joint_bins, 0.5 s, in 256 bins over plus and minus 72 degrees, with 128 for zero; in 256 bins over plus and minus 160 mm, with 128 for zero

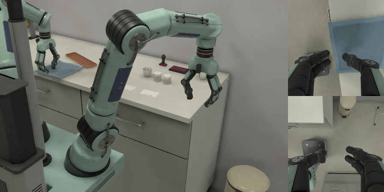R joints 21 -7 0 104 -46 91 49, 384 -475 182, 0 0 -100, -5 -100 0, 58, tips 0 -41 177, 15 39 178, -15 39 178. L joints 17 13 -4 100 -40 71 145, 501 474 49, 0 1 -100, 100 -7 0, 36, tips 0 31 177, 15 -28 178, -15 -28 178. Torso joints 438. Camera -684 -843 766, 77 44 -46, 51 -86 2

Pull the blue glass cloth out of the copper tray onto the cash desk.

128 128 128 128 128 128 128 97 128 128 128 128 128 128 128 128 128 128 127 127 129 128 127 134 53 128 127 128 128 128 128 128 129 128 128
